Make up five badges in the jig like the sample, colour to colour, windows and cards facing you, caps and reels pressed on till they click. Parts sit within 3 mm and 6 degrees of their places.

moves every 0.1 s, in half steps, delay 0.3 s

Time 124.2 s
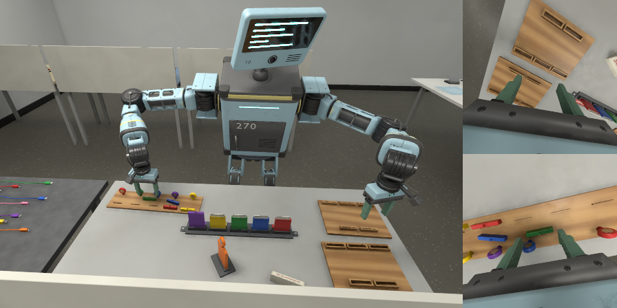C534 R409695458500600500400500509070e389612526 L626660395500600500403500477070e658616464

R501526498
R500534500
R498534499
R500526500
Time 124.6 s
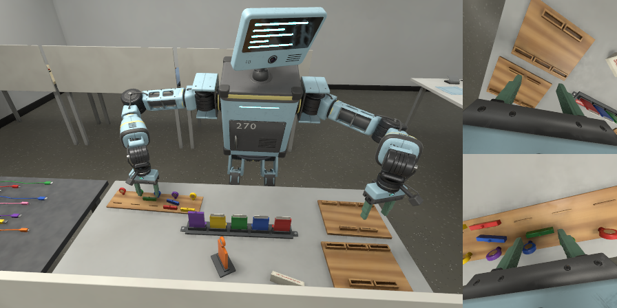C534 R410697458500600500400500509070e389612525 L626660395500600500403500477070e658616464

R500516500
R500506500
hold
hold
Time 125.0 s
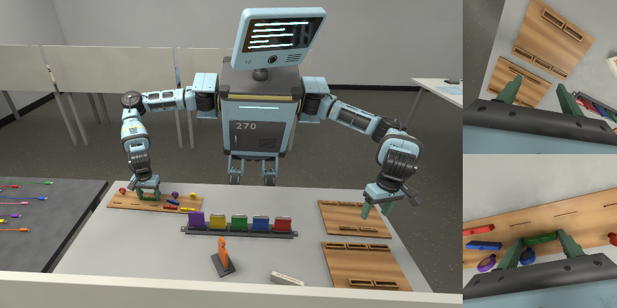C534 R410703458500600500400500509070e389614523 L626660395500600500403500477070e658616464

R500500500500500500482
hold
hold
hold
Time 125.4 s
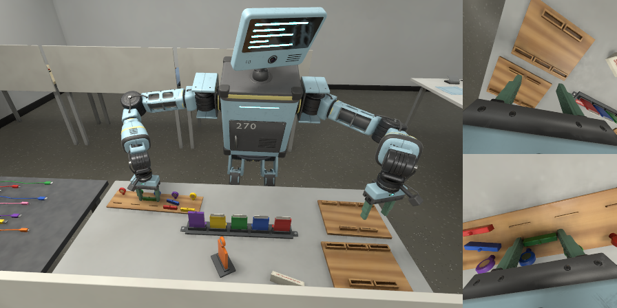C534 R410703458500600500400500509069e389614523 L626660395500600500403500477070e658616464

R500490500
R504472497
R524458490
R556452478
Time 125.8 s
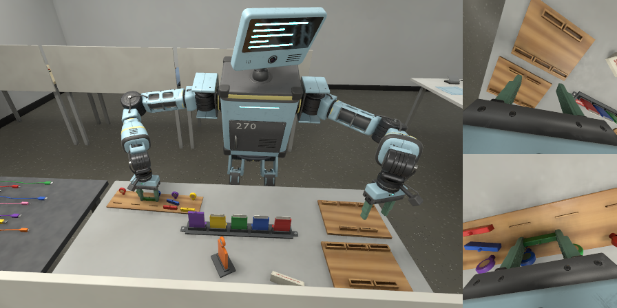C534 R410703458500600500400500509061e389614523 L626660395500600500403500477070e658616464

R583458466e506498448
R596468459
R599474457500498500500
R602480461
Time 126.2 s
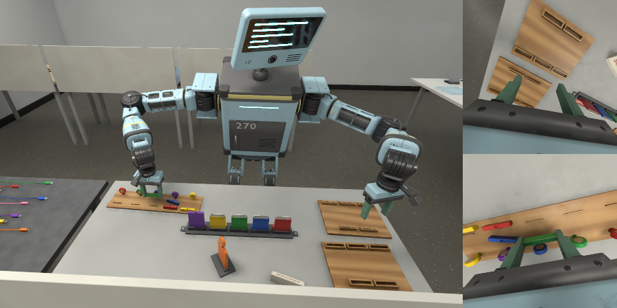C534 R418694454500600500400500509061e389613522 L626659395500600500403500477070e658616464

R603480459500498500500
R603480459
R603480459501498498500
R601480458e549500411
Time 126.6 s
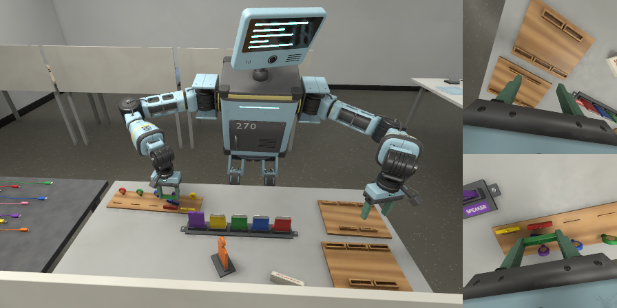C534 R439689445500600500400500508061e393614505 L626660395500600500403500477070e658616464

R601480458498498499500e558496411
R603480459e566498413
R603480459500498500500
R603480459
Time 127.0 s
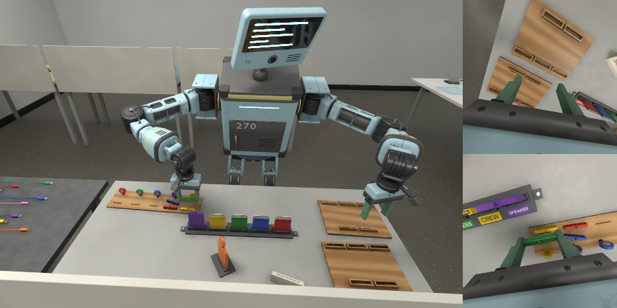C534 R462685435500600500400500507061e402616485 L626660395500600500403500477070e658616464

R600480460
R595480461498498499500
R589482463e577492449
R583484466e574490457
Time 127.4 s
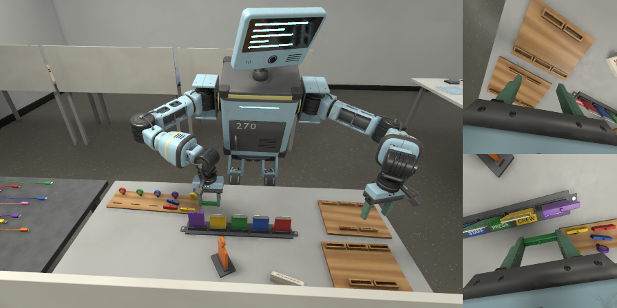C534 R484680426500600500400500506061e417616467 L626660395500600500403500477070e658616464

R570488473e565494465
R556496478e555498475
R539502483500498500500
R527506488
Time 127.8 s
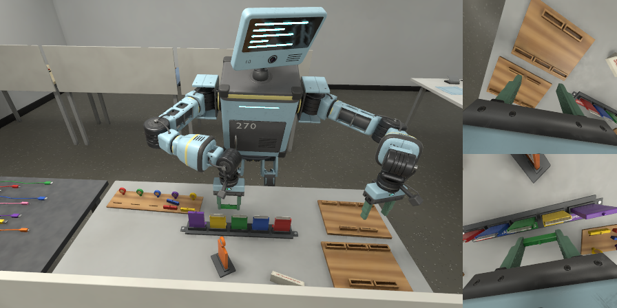C534 R503676418500600500400500505061e434615456 L626659395500600500403500477070e658616464

R515512494
R506508497
R501504498
hold
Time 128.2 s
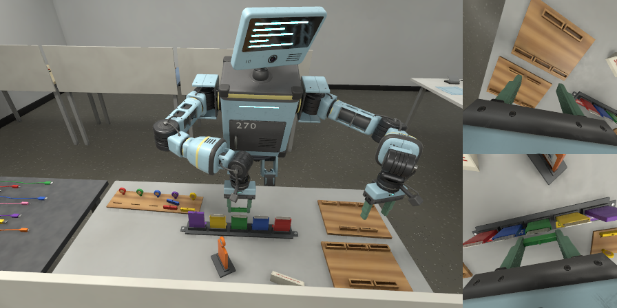C534 R511677415500600500400500504061e444615452 L626660395500600500403500477070e658616464

hold
R498508499498502499500
R499516497
R498518499
R500518500
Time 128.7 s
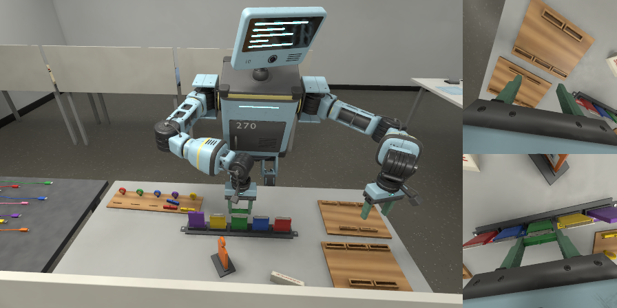C534 R511678415500600500400500504061e445615451 L626660395500600500403500477070e658616464

R500518500499502502500
R500520500
R500518500500500500500
R500518500
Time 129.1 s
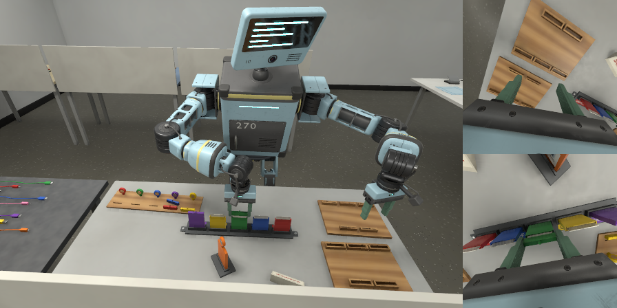C534 R511682414500600499400500505061e444617452 L626660395500600500403500477070e658616464

R500522500
R500528500
hold
R500526500
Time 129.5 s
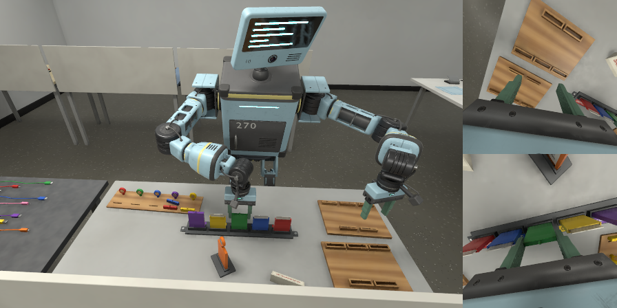C534 R511684414500600499400500506061e445619452 L626659395500600500403500477070e658616464

R500514500
R499504502
R499502502
R500502500
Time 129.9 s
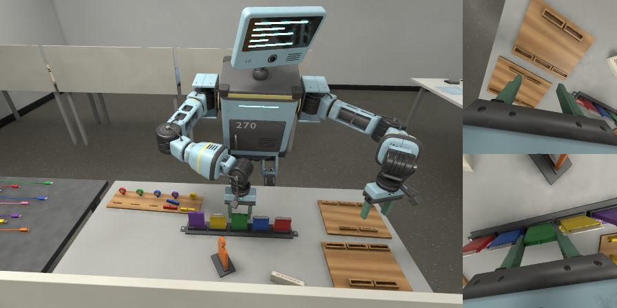C534 R511684414500600499400500506061e445619452 L626660395500600500403500477070e658616464

hold
hold
R500502500500500500510
R500502500500500500509
